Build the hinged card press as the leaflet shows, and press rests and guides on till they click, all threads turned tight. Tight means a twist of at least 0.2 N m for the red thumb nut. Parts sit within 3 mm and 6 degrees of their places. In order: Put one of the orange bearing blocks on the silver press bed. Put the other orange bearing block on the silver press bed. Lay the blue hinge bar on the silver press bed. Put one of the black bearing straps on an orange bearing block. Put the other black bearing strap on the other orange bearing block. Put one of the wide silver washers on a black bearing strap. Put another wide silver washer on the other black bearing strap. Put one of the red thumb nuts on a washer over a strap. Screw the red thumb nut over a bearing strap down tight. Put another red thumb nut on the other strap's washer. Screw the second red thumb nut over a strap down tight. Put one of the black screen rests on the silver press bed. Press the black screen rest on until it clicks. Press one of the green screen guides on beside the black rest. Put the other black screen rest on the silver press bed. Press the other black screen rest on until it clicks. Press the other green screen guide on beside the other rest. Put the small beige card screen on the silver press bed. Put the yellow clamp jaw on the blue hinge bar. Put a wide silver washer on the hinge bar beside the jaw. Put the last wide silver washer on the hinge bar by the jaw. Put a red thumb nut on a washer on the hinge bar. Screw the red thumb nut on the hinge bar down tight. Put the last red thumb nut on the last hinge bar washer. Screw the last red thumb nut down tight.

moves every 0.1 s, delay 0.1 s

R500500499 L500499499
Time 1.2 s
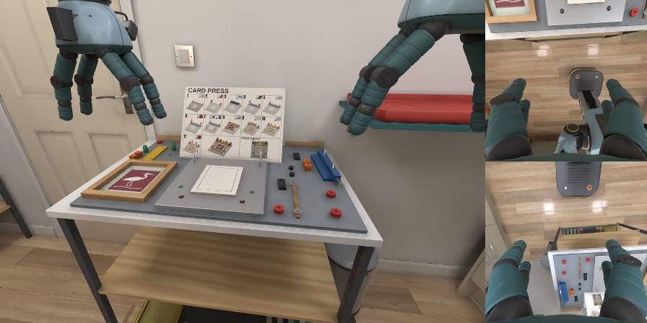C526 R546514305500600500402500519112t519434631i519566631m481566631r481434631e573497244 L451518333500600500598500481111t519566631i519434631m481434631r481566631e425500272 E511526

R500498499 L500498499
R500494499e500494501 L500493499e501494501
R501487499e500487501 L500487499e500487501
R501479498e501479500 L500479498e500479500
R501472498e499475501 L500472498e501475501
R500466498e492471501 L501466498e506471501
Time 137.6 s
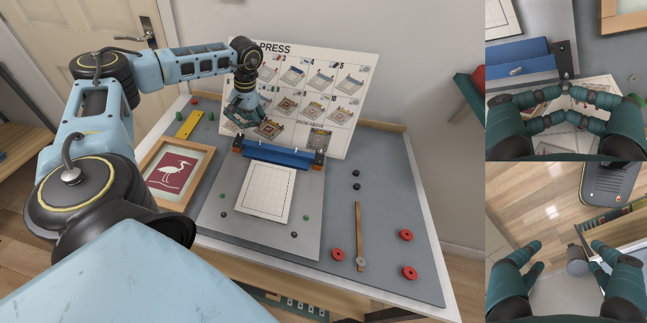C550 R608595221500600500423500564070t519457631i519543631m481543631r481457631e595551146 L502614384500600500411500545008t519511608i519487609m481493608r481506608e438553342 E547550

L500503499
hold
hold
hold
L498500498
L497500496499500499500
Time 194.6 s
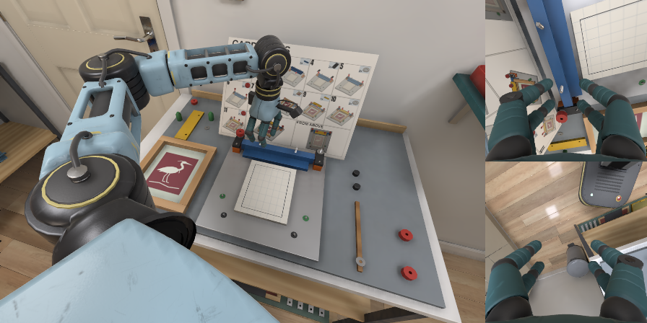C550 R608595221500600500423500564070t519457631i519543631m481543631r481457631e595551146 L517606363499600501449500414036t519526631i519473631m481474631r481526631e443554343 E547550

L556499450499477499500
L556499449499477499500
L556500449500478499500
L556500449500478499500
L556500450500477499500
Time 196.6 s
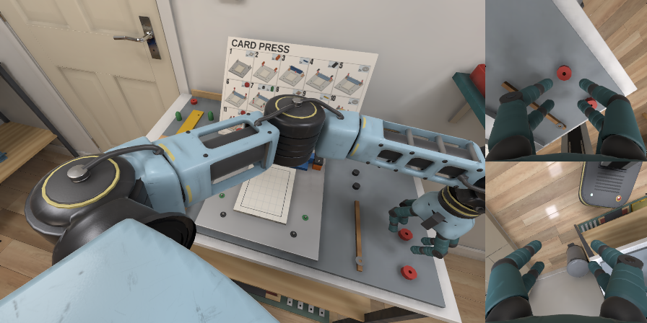C550 R607595221500600500423500564070t519457631i519543631m481543631r481457631e595551146 L593618297500600500549500413036t519526631i519473631m481473631r481526631e519560317 E547550

L499505500
hold
hold
hold
hold
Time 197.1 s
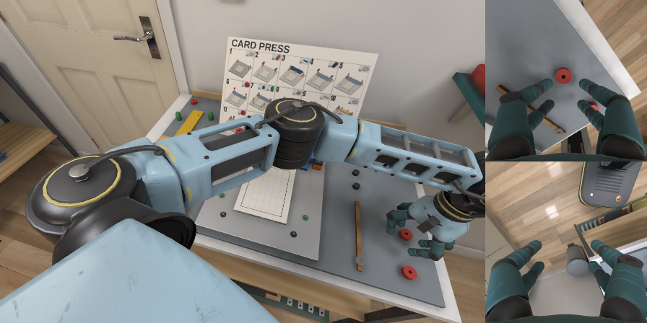C550 R608595221500600500423500564070t519457631i519543631m481543631r481457631e595551146 L593621297500600500549500413036t519526631i519473631m481473631r481526631e519561317 E547550

hold
hold
L498499501
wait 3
L499507503500499500500
L500514505
L500517505
L499516503
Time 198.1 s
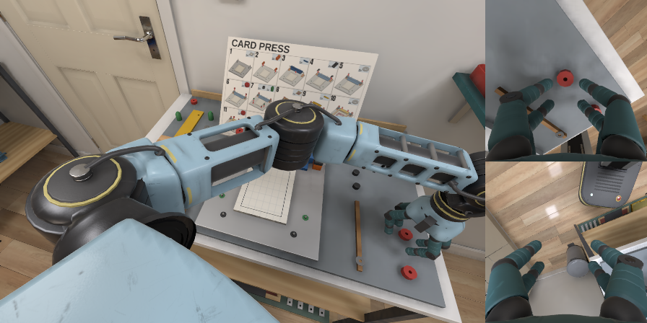C550 R608595221500600500423500564070t519457631i519543631m481543631r481457631e595551146 L593623298500600500550500413036t519526631i519473631m481473631r481526631e518561317 E547550

hold
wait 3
L499500500
hold
hold
Lt500494500i500505500m500505500r500495500
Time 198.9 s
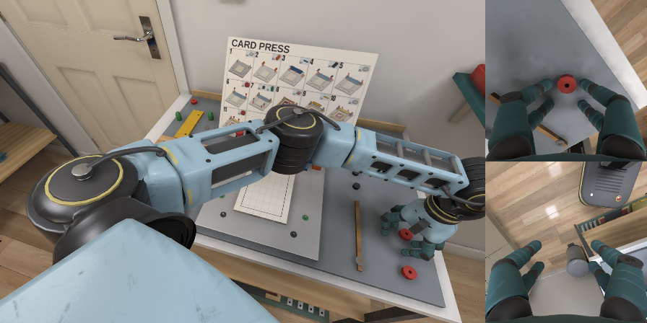C550 R608595221500600500423500564070t519457631i519543631m481543631r481457631e595551146 L593627299500600500550500413036t519526631i519473631m481473631r481526631e519563316 E547550

Lt500490500i500510500m500510500
Lt500495500m500506500r500495500
Lt500495500i500504500m500505500r500495500
Lt499500500i500499500m500503500r500495500
Lt500499500i500502500m500501500r500499500
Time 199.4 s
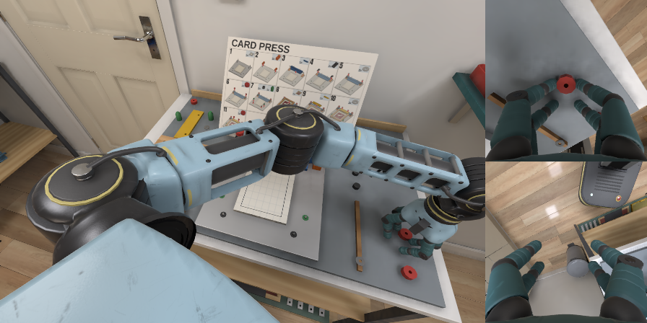C550 R608595221500600500423500564070t519457631i519543631m481543631r481457631e595551146 L593626299500600500550500413022t519519631i519480631m481481631r481520631e519563316 E547550

Lt500494498i500511497m500508497r500492497
Lt500488496i500520493m500516494r500485494
L498499500t500485494i500523490m500520491r500480491
L498494500r500486493
L498489501500498500500t500484494i500523490m500509496r500491496
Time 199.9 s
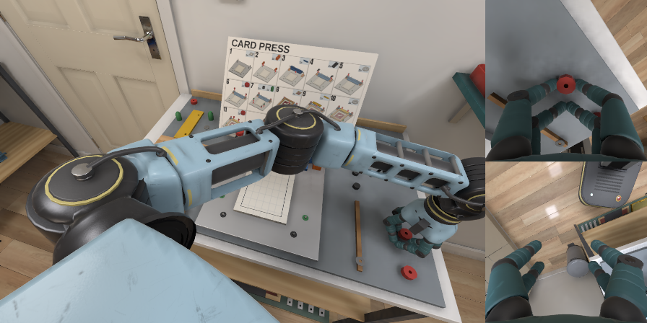C550 R608595221500600500423500564070t519457631i519543631m481543631r481457631e595551146 L593626299500600500550500413019t519517630i519482631m481495626r481506626e518563316 E547550

L495481507500489500500t500485495m500508497r500492497
L492476514500477500500t500486495i500522491r500493497
L488476523500464500500m500507497r500493497
L485479529500453500500t500488496i500520493m500505498r500495498
L483483533500447500500t500489496i500518493m500504498r500496498
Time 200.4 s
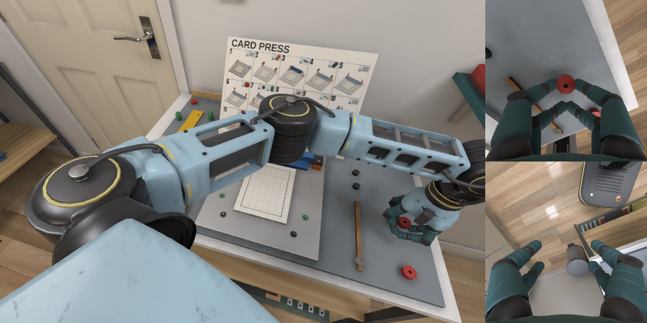C550 R607595221500600500423500564070t519457631i519543631m481543631r481457631e595551146 L591619303500600500570500429019t519517631i519482631m481495627r481507627e516561320 E547550

L482487534500444501500t500490497i500517494m500502499r500497499
L482490535500443501500i500516494m500501499r500499499
L482491535500443500500t500491497i500515495m500501500r500499500
L482492535500443500500i500514495m500501500r500500501
L481492536500443500500t500492497m500501500
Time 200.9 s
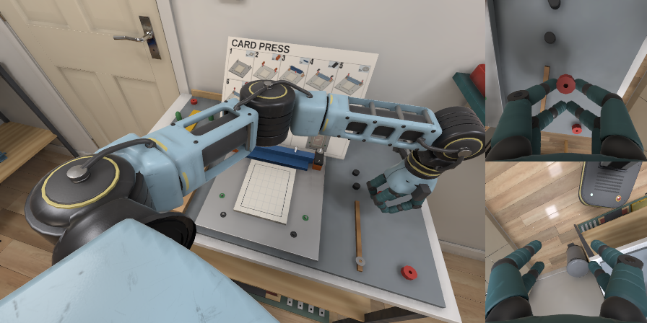C550 R608595221500600500423500564070t519457631i519543631m481543631r481457631e595551146 L584614318500600500600500505019t519518631i519482631m481494627r481508628e508559329 E547550

L482492535500443500500t500492498i500513496m500499500
L482492535500443500500t500493498i500512496r500501500
L482492535500443501500m500498500
L482492535500442501500t500494498i499510497m500498501r500503500
L482492536500442501500m500498501
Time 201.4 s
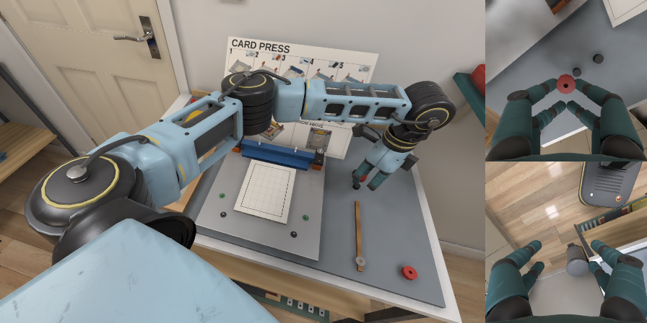C550 R608595221500600500423500564070t519457631i519543631m481543631r481457631e595551146 L577611332500600500567500574020t519518631i519481631m481492628r481509628e501558335 E547550

L482492536501442500500t500493498i499512496m500500501r500501500
L482492535501443500500t500491497i499514495m500503499r500497499
L481492535501443500500i499515494m500504498r500496498
L481492535500443500500i499515495r500496499
L482492535500443500500i499514495m500501499r500499500
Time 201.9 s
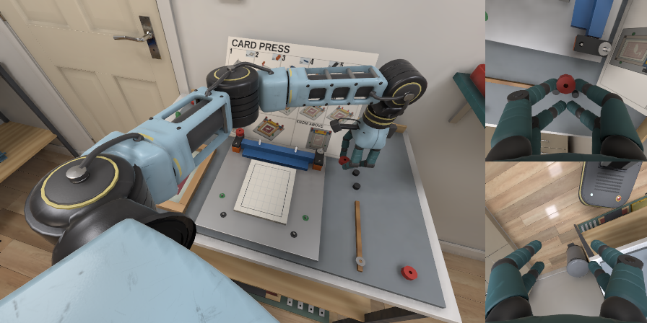C550 R608595221500600500423500564070t519457631i519543631m481543631r481457631e595551146 L571609345500600500503500600020t519518631i519482631m481493627r481508627e496557338 E547550

L482493535500443500500i499513495
L482493536500443500500t500492497i499513495m500499500
L482494535501443500500
L482494535501444500500t500492498i499513496
L483496531501448500500t500491497i499515494m500502499r500498499
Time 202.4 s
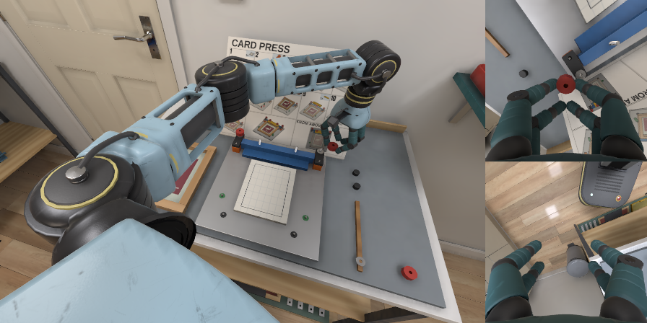C550 R608595221500600500423500564070t519457631i519543631m481543631r481457631e595551146 L565606359500600500432500573020t519518631i519482631m481493627r481508628e491556340 E547550

L485499527501455500500t500490497i499517494m500504499r500496499
L489504520500467500500i499517494r500497499
L493509512500480500500i499516494m500503499r500498499
L496510506500490500500t500491497i499514495m500501500r500500499
L498508502t500492498i499513496m500499500r500501500
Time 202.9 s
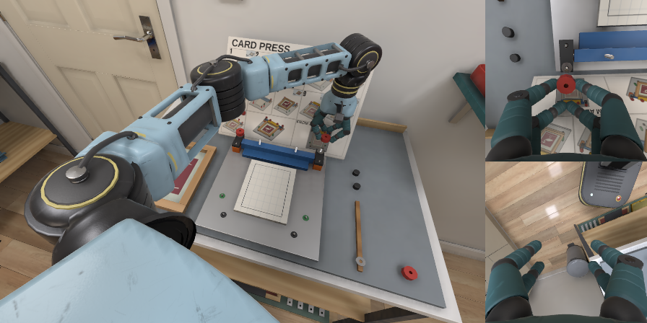C550 R608595221500600500423500564070t519457631i519543631m481543631r481457631e595551146 L561607368500600500405500531019t519518631i519482631m481494627r481507627e489556341 E547550

L499506500t500493498i499512496m500498501r500502501
L499504499i499512496
Li499512496
Li499511496
Lt500493498i499511496m500499500r500501500
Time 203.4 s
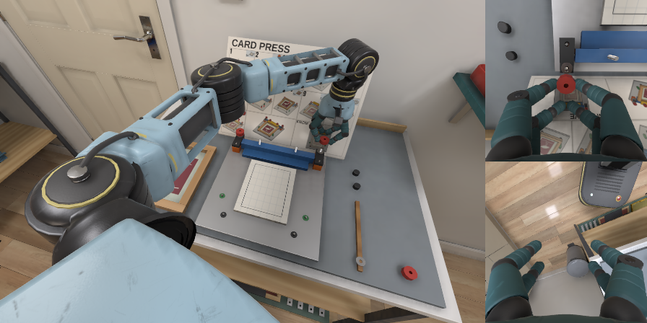C550 R608595221500600500423500564070t519457631i519543631m481543631r481457631e595551146 L560609368499600500404499529020t519518631i519481631m481491628r481510628e489557341 E547550

Li499510497
Lt500494498i499510497m500498500r500502500
Lt500493498i499511496m500499500r500501500
Lt500492497i499513495m500502499r500498499
Lt500490497i499515495m500504499r500496499
Li499516494m500506498r500494498
Li499517493
Li499515494m500502499r500498499
Lt500492497i499513495m500499500r500501500
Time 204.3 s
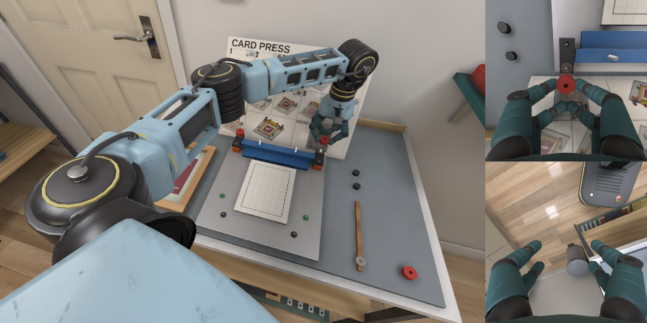C550 R608595221500600500423500564070t519457631i519543631m481543631r481457631e595551146 L560609368499600500404499529019t519518631i519482631m481494627r481507627e489557341 E547550

Lt500493498i499511497m500497501r500502501
Lt500494498i498510497m500497501r500503501
Lt500493498i498511497m500498501r500502501
Li498512496r500501500
L498500498t500492498i498513496m500501500r500499500
L497500496i498513495
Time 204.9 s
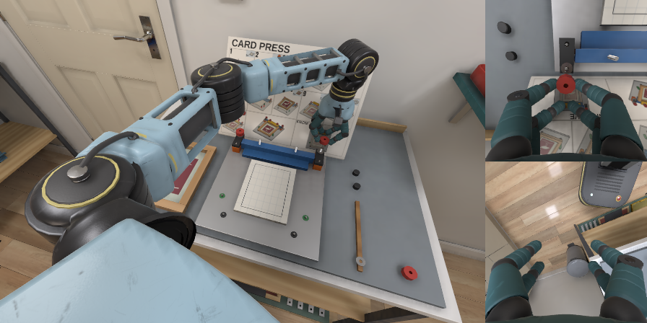C550 R608595221500600500423500564070t519457631i519543631m481543631r481457631e595551146 L560609368499600500404499529020t519518631i519481631m481491628r481510628e489557341 E547550

L496500494i498513496
L496500493t500494498i498511496m500499500r500501500
L496500493t500495498i498509497m500497501r500503501
L496501493499500500500t500496499i498507498m500496502r500505502
L497502495i498507498m500496501r500504501
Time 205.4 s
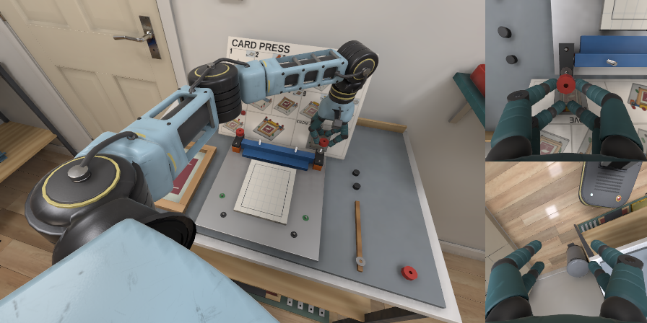C550 R608595221500600500423500564070t519457631i519543631m481543631r481457631e595551146 L560610366500600500404499529020t519518631i519481631m481490629r481511629e487558342 E547550

L498504496t500493498i498511497m500501500r500499500
L498505498i498511497m500502499
L499507499i498512496m500504498r500496498
L499508500i498511496m500502499r500498499
L499509500t500494498i498510497m500499500r500501500
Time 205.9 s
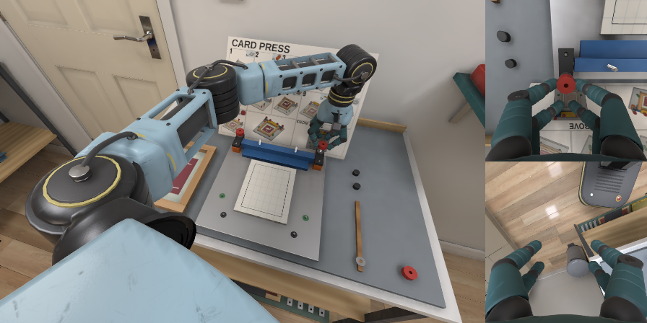C550 R608595221500600500423500564070t519457631i519543631m481543631r481457631e595551146 L559611365499600499404500529020t519518631i519482631m481490629r481511629e486559342 E547550

Li498509497
Li498509497
Li498510496
Lt500493497i498512495m500502499r500498499
Lt500492497i498514495m500504499r500496499
Lt500491497i498516494m500506498r500494498
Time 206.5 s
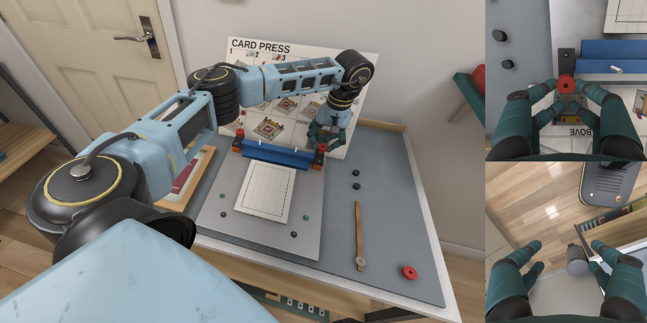C550 R608595221500600500423500564070t519457631i519543631m481543631r481457631e595551146 L559614365499600499404500529020t519518631i519481631m481490628r481511629e486560342 E547550

Lt500486495i498522491m500511495r500489495
L499500500500503500500t500479491i498532483m500519489r500481489
L500500499500508500500t500477489i498535480m500520487r500480487
L502499498501521499500t500477489i498536479m500520487r500480487
L504499497501535499500i498536480
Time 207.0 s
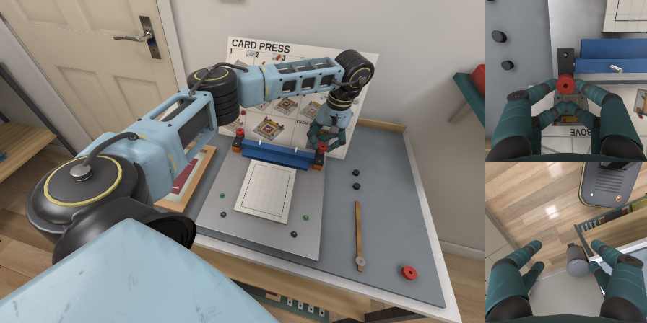C550 R608595221500600500423500564070t519457631i519543631m481543631r481457631e595551146 L559614365499600499405500532018t519516630i519482631m481495626r481506627e486560342 E547550

L506499495500553499500i498536480r500480488
L507499492500566500500i498536480
L506499490500574500500i498536480
L504499488500578500500i498536480
L502499487500579500500i498536480
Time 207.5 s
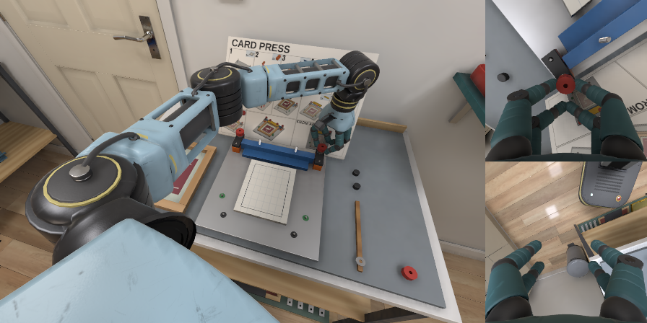C550 R608595221500600500423500564070t519457631i519543631m481543631r481457631e595551146 L562614363500600500447500585018t519516630i519482631m481496626r481506627e488559341 E547550

L499499486500580500500i498536480
L496499487500580500500i498536480
L493499488500580500500i498536480
L490499489500580500500i498536480
L488500491500580500500i498536480
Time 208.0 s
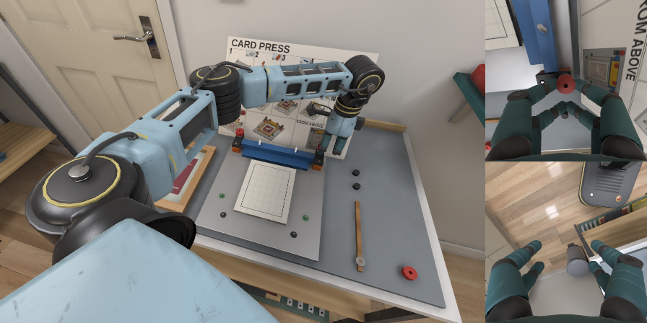C550 R608595221500600500423500564070t519457631i519543631m481543631r481457631e595551146 L562614357500600500559500581018t519517630i519482631m481496626r481506627e486559342 E547550

L487500494500580500500i498536480
L486499496500580500500i498536480
L485499499500580500500i498535480
L485500502500579500500i498536480
L486500505500579500500i498536480
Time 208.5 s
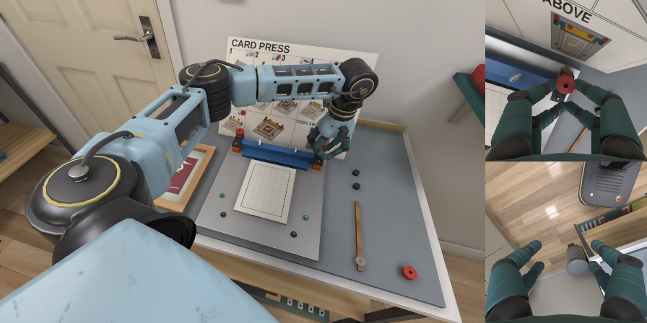C550 R608595221500600500423500564070t519457631i519543631m481543631r481457631e595551146 L558614355500600501600500496018t519517630i519482631m481496626r481506627e482558343 E547550

L487499507500580500500i498536480
L489499510500580501500i498535480
L492499511500580501500i498536480
L494499513500580501500i498536480
L497500513500580500500i498536480e503495500
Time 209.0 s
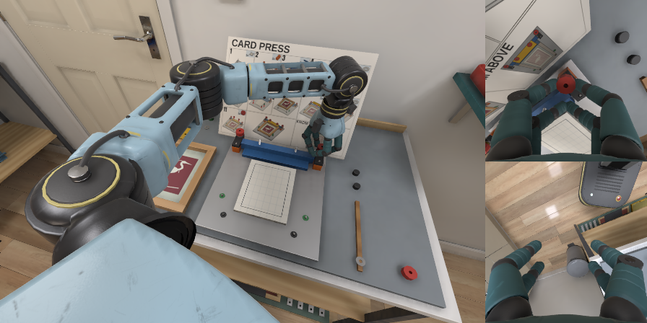C550 R608595221500600500423500564070t519457631i519543631m481543631r481457631e595551146 L554614358500600500543500410018t519517630i519482631m481496626r481506627e478558344 E547550

L500500513500580500500i498536480
L503500512500580500500i498536480
L505499511500580500500i498536480
L507500509500576500500i498536480
L506500506500555500500i498536480
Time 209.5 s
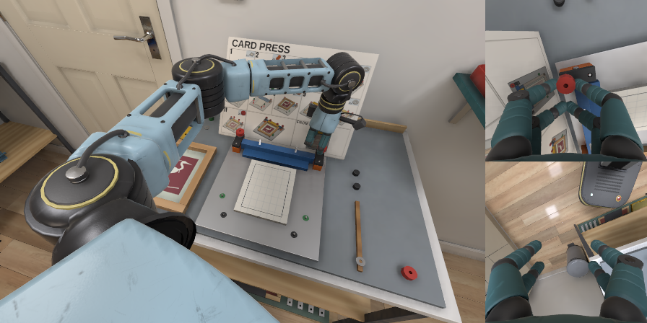C550 R608595221500600500423500564070t519457631i519543631m481543631r481457631e595551146 L554614363500600500440500420018t519517630i519482631m481496626r481506627e480557344 E547550

L503500503500532500500i498536480
Li498536480
Lt500477490i498536480
Li498536480
Li498536480
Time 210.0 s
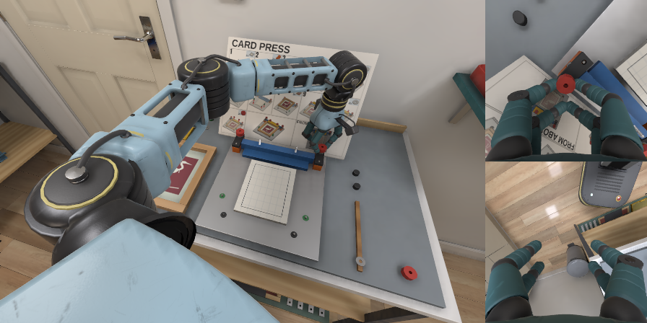C550 R608595221500600500423500564070t519457631i519543631m481543631r481457631e595551146 L556614364500600500410500457018t519517630i519482631m481496626r481506627e482556344 E547550

Lt500482493i498528486m500515491r500485491
L498500500500497500500t500494498i499510497m500505498r500495498
L497500499500492500500t500501500i500499500m500499500r500501500
L496500498500479500500t500503500i500497500m500497500r500503500
L494500496500465500500t500505500i500495500m500495500r500504500
L493500494500448500500t500507500i500494500m500488502r500511502
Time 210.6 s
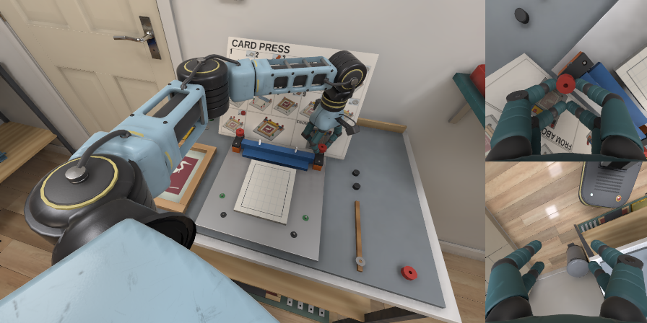C550 R608595221500600500423500564070t519457631i519543631m481543631r481457631e595551146 L555614364500600500413500450023t519519631i519480631m481493627r481508627e481556344 E547550

L492499491500436500500t500505500m500487503r500512503
L494499489500428500500t500501500i500499500m500488503r500511503
L495499488500424500500m500492502r500507502
L498499488500423500500r500505501
L500499488500423500500m500497501
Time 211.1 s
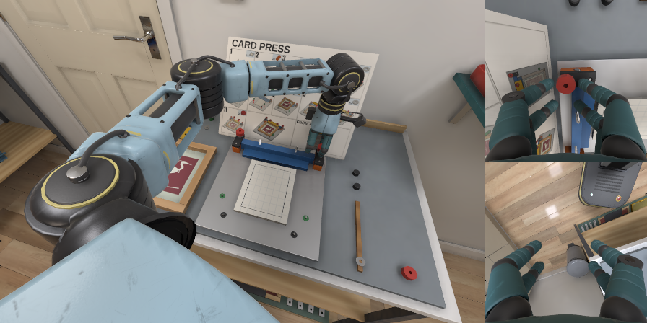C550 R608595221500600500423500564070t519457631i519543631m481543631r481457631e595551146 L553614361500600500478500402033t519524631i519475631m481479630r481521630e478557344 E547550

L503499488500423500500
L505500489500423500500
L507500490500423500500e507499498
L509500492500423500500
L510499495501422500500
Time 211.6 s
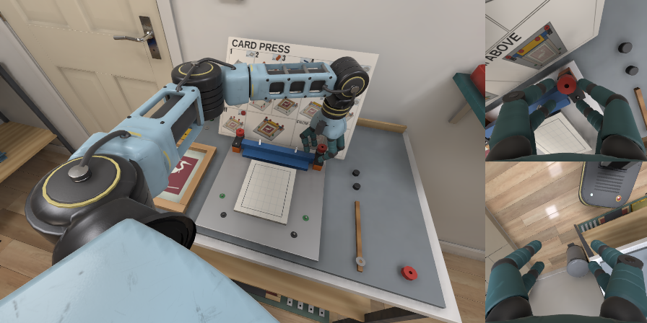C550 R608595221500600500423500564070t519457631i519543631m481543631r481457631e595551146 L555614356500600500580500440032t519524631i519476631m481476631r481524631e480558344 E547550

L511499497500422500500
L511499499500423500500
L511500502500423500500
L510500504501423500500
L509499507501423500500
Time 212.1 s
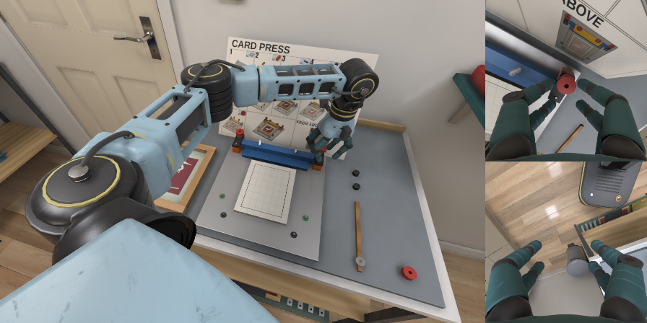C550 R608595221500600500423500564070t519457631i519543631m481543631r481457631e595551146 L559614356500600499595500530032t519524631i519476631m481476631r481524631e484558343 E547550

L507499509501423500500
L505499510500423499500
L503500511500423499500
L500500512500422500500
L497499512500422500500
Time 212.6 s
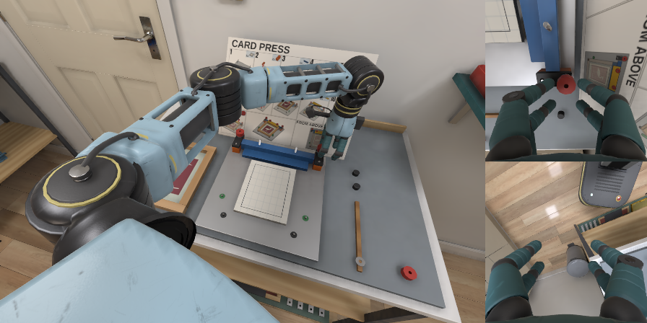C550 R608595221500600500423500564070t519457631i519543631m481543631r481457631e595551146 L562614360500600500511500599032t519524631i519476631m481476631r481524631e488559341 E547550

L495499511500423500500
L493499510501423500500
L490500509500423500500
L489500507500423500500
L488500505500427500500
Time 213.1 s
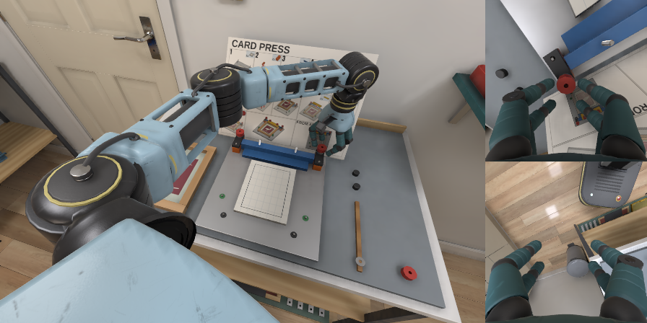C550 R608595221500600500423500564070t519457631i519543631m481543631r481457631e595551146 L561614364500600500426500567032t519524631i519476631m481476631r481524631e487560341 E547550

L490499503500446500500
L494499501
L497499500500486500500
hold
hold
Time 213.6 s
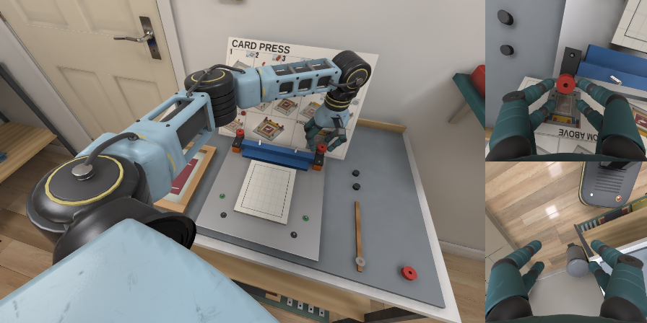C550 R608595221500600500423500564070t519457631i519543631m481543631r481457631e595551146 L558614365500600500400500506032t519524631i519476631m481476631r481524631e485561342 E547550

hold
hold
L499500499500503500500t500494500i500506499m500506500r500495500
L500500499500508500500t500490500m500510500r500490500
L502500499500521500500t500495500i500505500m500505500
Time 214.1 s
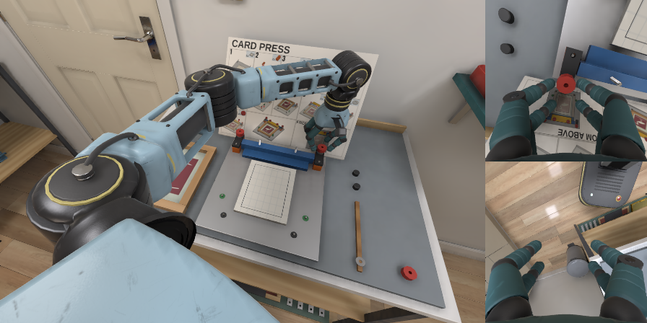C550 R608595221500600500423500564070t519457631i519543631m481543631r481457631e595551146 L558614365500600500400500506026t519521631i519478631m481479631r481522631e485561342 E547550

L505499498500535500500t500501500i500499500m500505500r500496500
L507499497500552499500t500495498i500506498m500505498r500496498
L509499494500564499500t500486495i500520493m500518493r500484493
L508499492500572500500t500478490i500531485m500528484r500473485
L507499490500576500500t500477489i500533483m500527484r500474485
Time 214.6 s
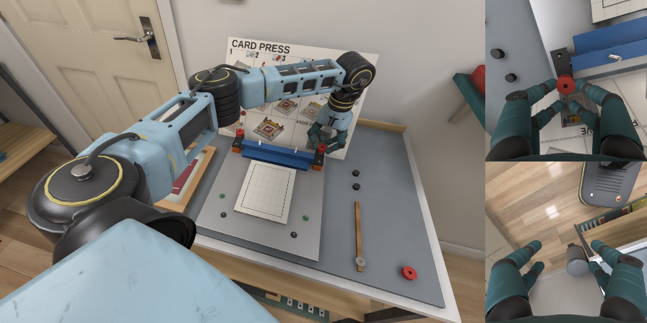C550 R608595221500600500423500564070t519457631i519543631m481543631r481457631e595551146 L561614364500600500420500560019t519517631i519481630m481493628r481507627e487560341 E547550

L505499489500577500500t499476489m500521487
L503499487500577500500i500533482
L500499487500577500500
L497499487500578500500
L495499487500578500500
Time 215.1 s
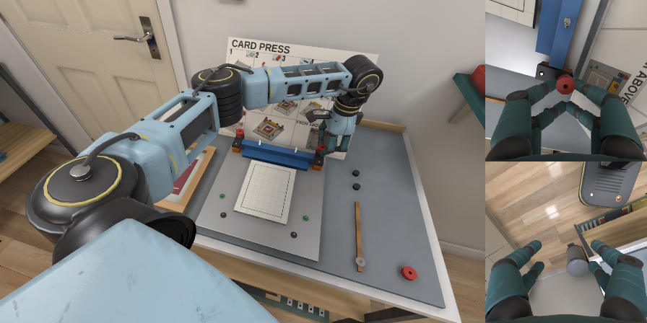C550 R608595221500600500423500564070t519457631i519543631m481543631r481457631e595551146 L562614359500600500522500598018t518516630i519482630m481495627r481505626e488560341 E547550

L492499488500578500500
L490499490500577500500
L488499492500577500500
L487499494500577500500
L486499497500577500500
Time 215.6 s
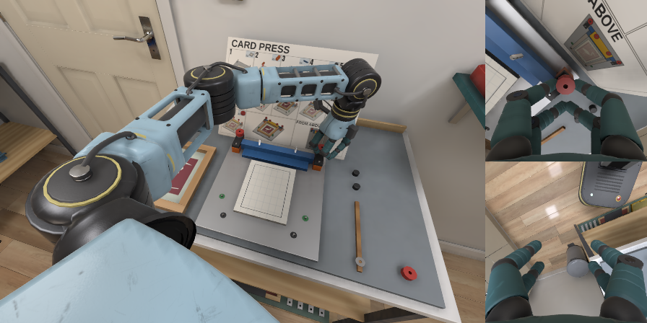C550 R608595221500600500423500564070t519457631i519543631m481543631r481457631e595551146 L560615356500600500592500539018t518516630i519482630m481495627r481505626e484559342 E547550

L486499500500577500500
L486499502500577500500
L486499505500577500500
L488499508500578500500
L490499510500578501500e495495501
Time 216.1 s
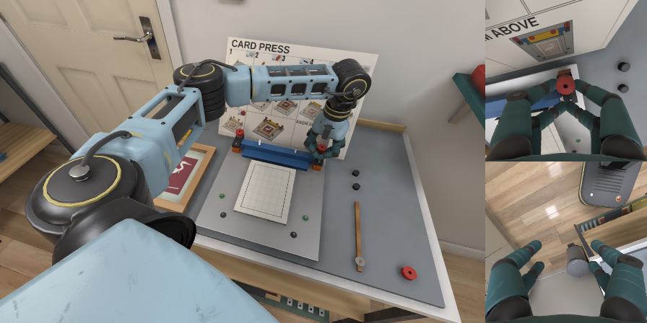C550 R608595221500600500423500564070t519457631i519543631m481543631r481457631e595551146 L555615356500600500580500440018t518516630i519482630m481495627r481505626e479559344 E547550

L492499511500578501500e499493501
L494499512500577500500e501495501
L497499513500577500500
L500499513500577500500
L502499512500577500500
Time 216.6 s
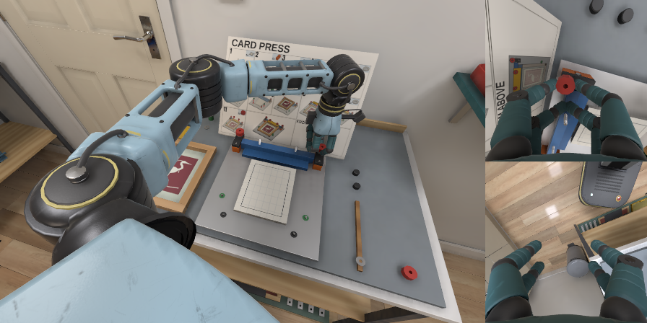C550 R608595221500600500423500564070t519457631i519543631m481543631r481457631e595551146 L553614361500600500487500401018t518516630i519482630m481495627r481505626e478557345 E547550

L505499511500577500500
L507499510500574500500
L505499507500554500500
L503499504500532499500t501477489i499533482
Li499533482
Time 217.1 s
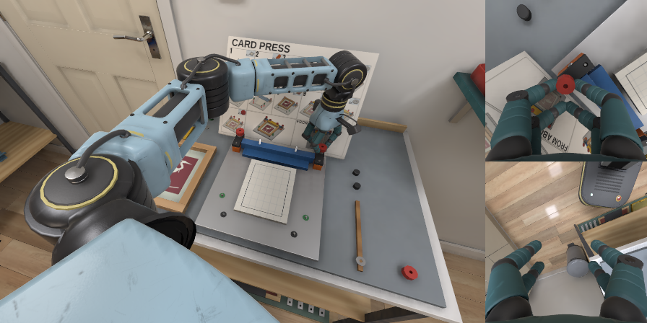C550 R608595221500600500423500564070t519457631i519543631m481543631r481457631e595551146 L556614364500600500411500455018t518516630i519482630m481495627r481505626e482556344 E547550

Li499533482
Li499533482
Li499533482
L499499500500499500500t499482493i499526488m500516491r500484491
L498499500500496500500t500494498i500509497m500506497r500495497
L497500499500492500500t500501500i500499500m500499500r500501500
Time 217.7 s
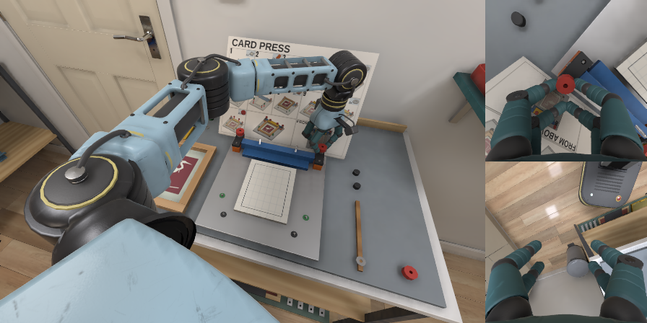C550 R608595221500600500423500564070t519457631i519543631m481543631r481457631e595551146 L556614364500600500409500459018t519516630i519482630m481495627r481505626e482556344 E547550

L496500498500479500500t500503500i500497500m500497500r500503500
L494500496500465500500t500505500i500495500m500495500r500504500
L493499494500448500500t500506500i500494500m500488502r500511502
L493499491500436500500i500496500m500487503r500513503
L494499489500428500500t499502500i500499500m500488503r500511503
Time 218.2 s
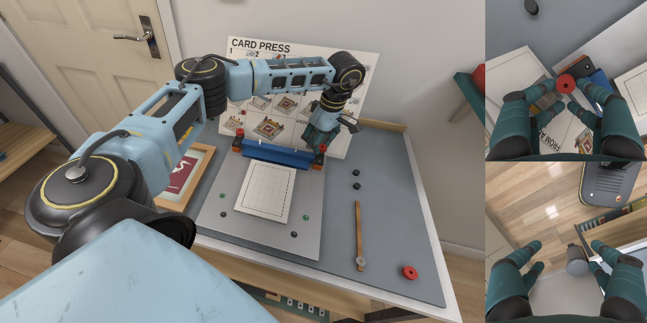C550 R608595221500600500423500564070t519457631i519543631m481543631r481457631e595551146 L555614363500600500427500432029t519522631i519477631m481489628r481511627e480556344 E547550

L495499488500424500500i500501500r500508502
L497499488500423500500m500495501
L500499488500422500500r500503501
L503499488500422500500
L505500489500423500500e506500498
